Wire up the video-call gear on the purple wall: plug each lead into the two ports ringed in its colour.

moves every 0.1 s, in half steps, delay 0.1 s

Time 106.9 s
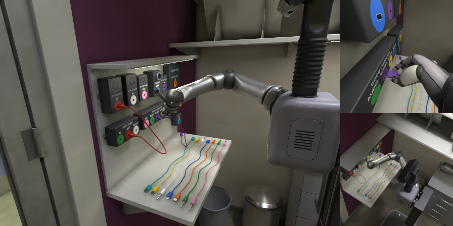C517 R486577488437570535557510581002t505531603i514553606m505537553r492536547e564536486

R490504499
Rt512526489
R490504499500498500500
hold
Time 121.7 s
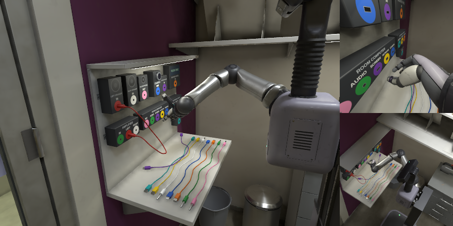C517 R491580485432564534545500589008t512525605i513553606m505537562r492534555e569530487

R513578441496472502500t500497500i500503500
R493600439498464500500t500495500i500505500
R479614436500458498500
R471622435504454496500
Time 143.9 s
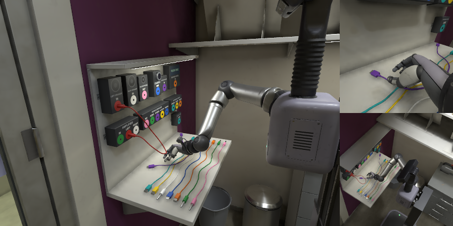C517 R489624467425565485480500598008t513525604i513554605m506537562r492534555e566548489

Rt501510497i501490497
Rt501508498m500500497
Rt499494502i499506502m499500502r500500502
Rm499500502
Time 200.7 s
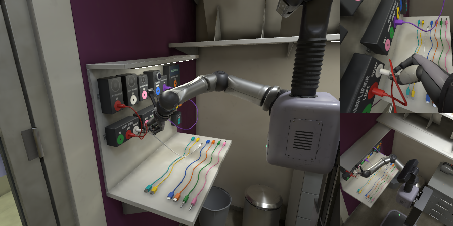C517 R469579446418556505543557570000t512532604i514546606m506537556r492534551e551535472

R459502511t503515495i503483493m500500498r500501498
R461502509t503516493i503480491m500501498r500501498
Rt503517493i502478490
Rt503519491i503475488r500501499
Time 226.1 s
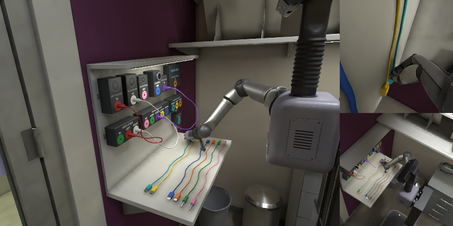C517 R527631533526561575406500533000t513531605i514546606m506537559r492534554e588548499

R500458498t500507498i501492498m500500497r500500498
R500464498r500500498
Rm500500499r500501498
Rr500501499
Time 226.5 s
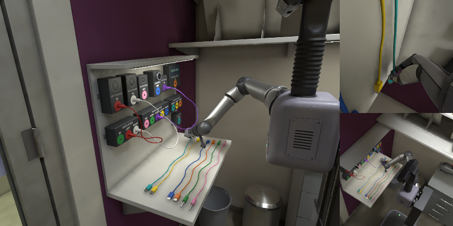C517 R527627533526561575406500533000t512531605i514545606m506537556r492534551e591545499

hold
hold
hold
hold
R500496498
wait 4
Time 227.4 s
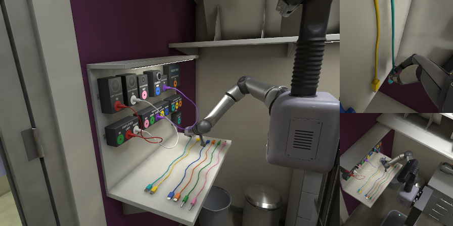C517 R527625533526561575406500533000t512531605i514545606m506537556r492535550e591545499

R500482496502492504500t501509497i502491497m500500501
R499466492503484510500t501510497i502490497
R501454490507474515500m500500499r500500499
R503450490510468519500
R503450490512462521500
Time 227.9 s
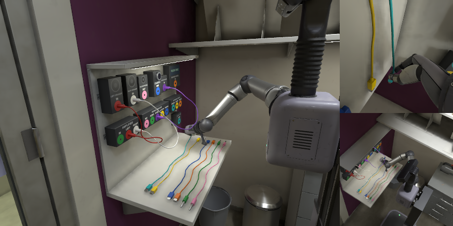C517 R527622532519561577404496527000t512531605i514545606m505537557r492535550e596544500

R503452490512458523500
R501452492512456523500
R501454492512456523500
R501454492510454521500t501511497i501489496m500500499
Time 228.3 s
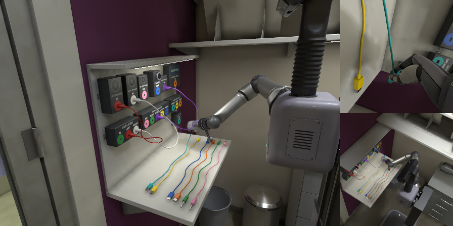C517 R526614532496557582402484507000t512531605i515545606m506537555r492535549e610545500

R503454490510454519500t501510497i501490496
R503454488509452517500i501490497
R505454486507450515500
R505454486507450513500r500501499
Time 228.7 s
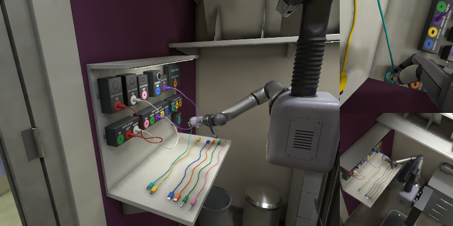C517 R526607530471551581405474482000t512531605i514545606m506537555r492535549e626554497

R507456485505450508500
R508456481506450503500
R510456479504448498500
R510456477505448492500
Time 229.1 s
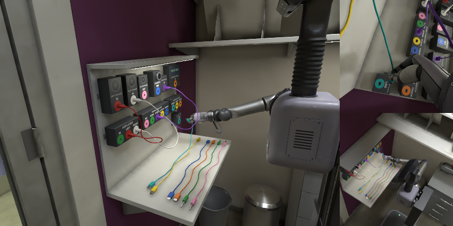C517 R526600528448547571415470457000t512531605i514545606m506537555r492536548e637564492

R508454475505450488500
R506454474505452484500
R504452472506452480500
R500452472506454476500
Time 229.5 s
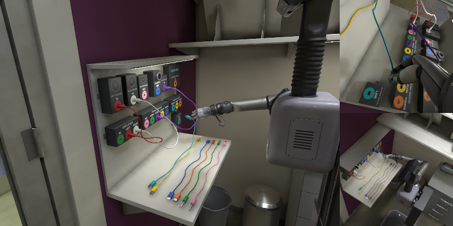C517 R527594524433548557428475436000t512531605i514545606m506537555r492536548e640564490

R498450472506456474500
R492446473506458474500
R484442477506462474500
R465446487504472482500
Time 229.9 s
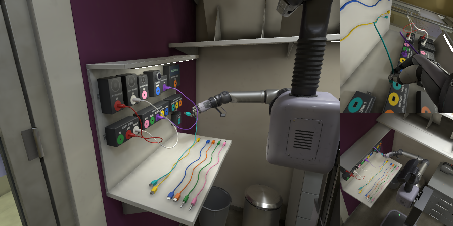C517 R526587520428555542443485419000t512531605i514545606m506537555r492536548e638560492

R448454498
R452468502
R468482503
hold
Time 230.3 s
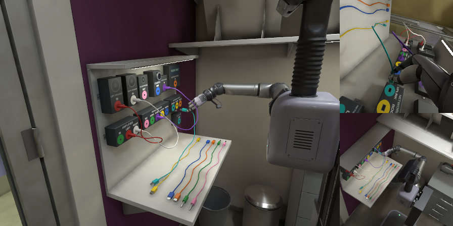C517 R521580519427560534452491413000t512531605i514545606m506537555r492536548e630553496

hold
hold
hold
hold
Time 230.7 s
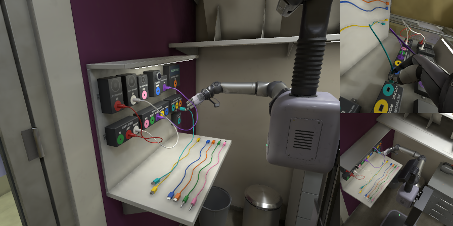C517 R519579519427560534452491413000t512531605i514545606m506537555r492536548e628552497

hold
R484496519497504488500
R469494535494506477500
R461494539494506477500
R463496529
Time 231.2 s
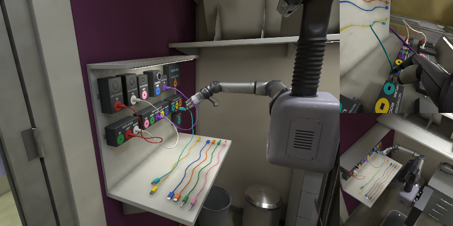C517 R518579521430563534451492413000t512531605i514545606m506537555r492536548e625550498

R473498516
R481498506
R488498501
R490500499
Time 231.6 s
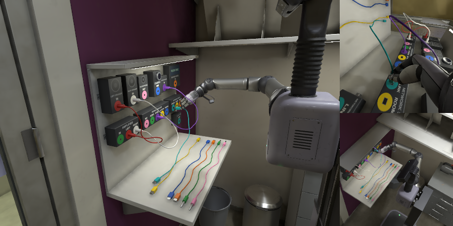C517 R513579525435569533449493414000t512531605i514545606m506537555r492536548e617546499

R492498499
R494498501
hold
hold
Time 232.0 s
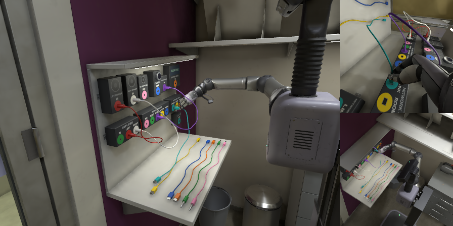C517 R511579525435568534449493414000t512531605i514545606m506537555r492536548e616545500

Rt501510497
Rt501512496i502488495
Rt501513496i502486495m500501499r500500499
Rt502515495i503485494
Rt502516494i503484493
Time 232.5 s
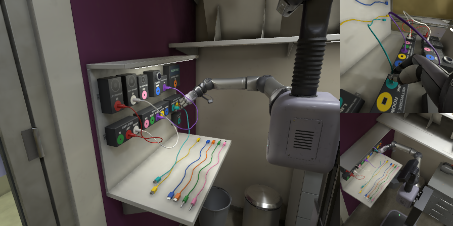C517 R511579526435568534449493414000t512531605i514545606m506538554r492536548e616545500

R496500500t503520492i504480491m500500499
R486498505t503523490i505477489
R473498512t503524490i505476489
R460498519i505476488
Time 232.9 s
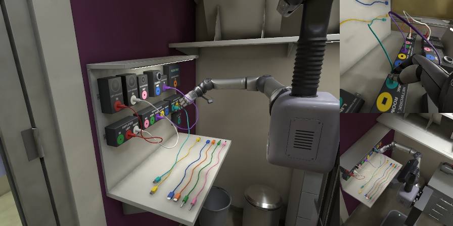C517 R511579526435568533449493414000t512532605i514545606m506538553r492536547e615545500

R456498520
R458498519
hold
hold
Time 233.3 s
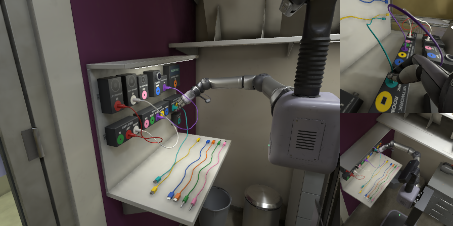C517 R508579527436569533449493414000t516530605i515542605m506538553r492536547e610543500

hold
hold
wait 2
R487498507
R500500498t499525489
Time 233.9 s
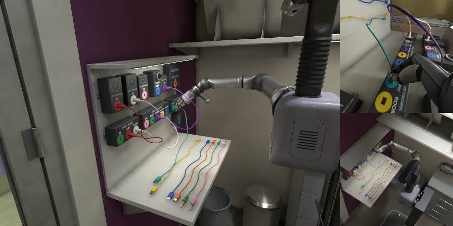C517 R508579527436569532450493414000t516530606i515541605m506538553r492536547e609543500

R502500496t498518493i502487494m500499502r500499501
Rt497504497i499502499m500500505r500498505
R500498496t497495499i498512500m500499508r500498507
Rt497493499i498514500m500499507r500499507
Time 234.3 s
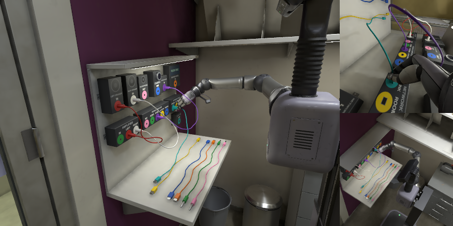C517 R508579527435569533449493414000t515529605i514543605m506537556r492534550e612544500

Rt497493499i498515500m500500502
Ri499508500m500500502
Rt498497500i500501501
R504498496t500500501i500498501
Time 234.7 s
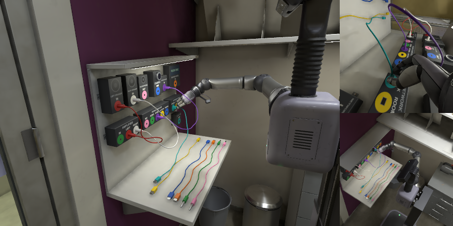C517 R508579526435568534449494414012t512522604i512557605m506537561r492534556e612544500

R523494488498500500500
R546492476494502501500t501502500
R576498460484504505500
R597510448473508510500t500502500i500498500
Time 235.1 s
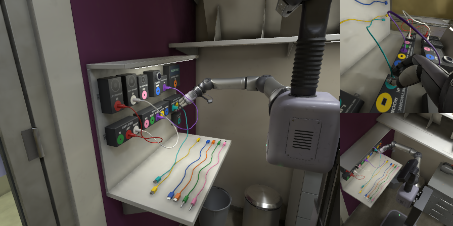C517 R512578525435569533448492415011t512523605i512555606m506536562r492534556e616545500

R609526441461510511500t500502500
R610538437455510510500
R604548437451508510500
R596554438449506508500
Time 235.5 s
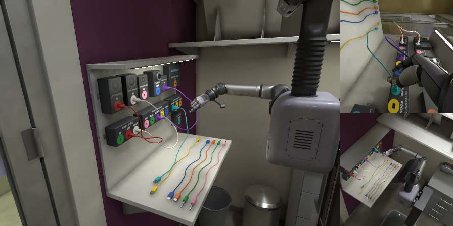C517 R528582516433571523445473421008t512525605i513554606m506536562r492534556e633556495

R588560437448506504500
R579564439446504499500
R570566436446502495500
R558568433449498492500
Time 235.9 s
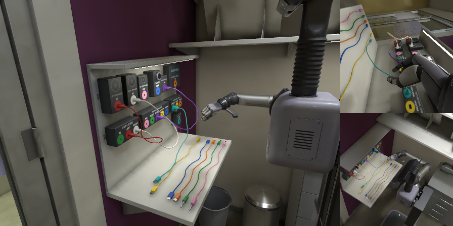C517 R542592507432573505443452433008t512525605i513553606m506536562r492534556e646567486

R544568427449496488500
R533570424451496482500
R519566421452496478500
R505562418454496472500
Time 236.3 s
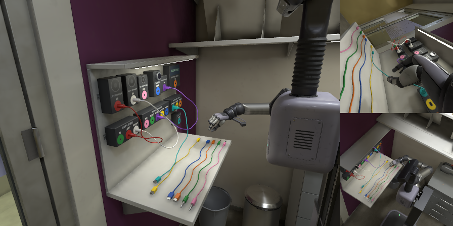C517 R550604494438577482440439449008t512525605i513553606m506536562r492534556e652571479

R493556417457498468500
R483550414459498466500
R473544413461500465500
R467538413463502463500
